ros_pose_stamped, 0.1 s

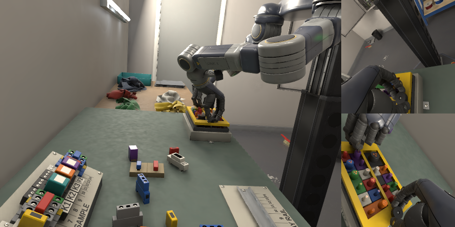R 354 -117 935, -1 0 -100, 86 51 -1, 16, tips 12 32 124, 24 61 124, 7 65 125, -10 40 60, -21 40 54. L 359 81 936, 0 -1 -100, 86 51 0, 15, tips 22 -31 124, 25 -63 125, 5 -59 124, -10 -40 60, -21 -40 55. Base. Camera 589 899 1179, -9 -96 -28, -99 7 8
right_pose: {position: {x: 0.3536, y: -0.1172, z: 0.9350}, orientation: {x: -0.494, y: -0.870, z: 0.002, w: 0.006}}
right_gripper: {position: 0.0162}
right_thumb: {thumb_x: 0.0125, thumb_y: 0.0316, thumb_z: 0.1237}
right_index: {index_x: 0.0238, index_y: 0.0606, index_z: 0.1242}
right_middle: {middle_x: 0.0067, middle_y: 0.0652, middle_z: 0.1252}
right_ring: {ring_x: -0.0098, ring_y: 0.0404, ring_z: 0.0602}
right_little: {little_x: -0.0213, little_y: 0.0396, little_z: 0.0543}
left_pose: {position: {x: 0.3590, y: 0.0813, z: 0.9357}, orientation: {x: 0.495, y: 0.869, z: -0.002, w: 0.003}}
left_gripper: {position: 0.0146}
left_thumb: {thumb_x: 0.0216, thumb_y: -0.0312, thumb_z: 0.1237}
left_index: {index_x: 0.0253, index_y: -0.0626, index_z: 0.1251}
left_middle: {middle_x: 0.0045, middle_y: -0.0590, middle_z: 0.1235}
left_ring: {ring_x: -0.0100, ring_y: -0.0405, ring_z: 0.0604}
left_little: {little_x: -0.0209, little_y: -0.0396, little_z: 0.0547}
base: {forward: 0.0000, left: 0.0000, turn_left: 0.000}

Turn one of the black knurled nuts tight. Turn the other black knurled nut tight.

right_pose: {position: {x: 0.3569, y: -0.1189, z: 0.9355}, orientation: {x: -0.686, y: -0.727, z: -0.001, w: 0.001}}
right_gripper: {position: 0.0015}
right_thumb: {thumb_x: 0.0175, thumb_y: 0.0476, thumb_z: 0.1187}
right_index: {index_x: 0.0228, index_y: 0.0565, index_z: 0.1232}
right_middle: {middle_x: 0.0057, middle_y: 0.0562, middle_z: 0.1222}
right_ring: {ring_x: -0.0098, ring_y: 0.0414, ring_z: 0.0572}
right_little: {little_x: -0.0212, little_y: 0.0406, little_z: 0.0529}
left_pose: {position: {x: 0.3587, y: 0.0811, z: 0.9352}, orientation: {x: 0.687, y: 0.727, z: -0.001, w: -0.002}}
left_gripper: {position: 0.0002}
left_thumb: {thumb_x: 0.0136, thumb_y: -0.0442, thumb_z: 0.1197}
left_index: {index_x: 0.0223, index_y: -0.0546, index_z: 0.1231}
left_middle: {middle_x: 0.0065, middle_y: -0.0570, middle_z: 0.1225}
left_ring: {ring_x: -0.0100, ring_y: -0.0415, ring_z: 0.0574}
left_little: {little_x: -0.0209, little_y: -0.0396, little_z: 0.0527}
base: {forward: 0.0001, left: 0.0000, turn_left: 0.000}
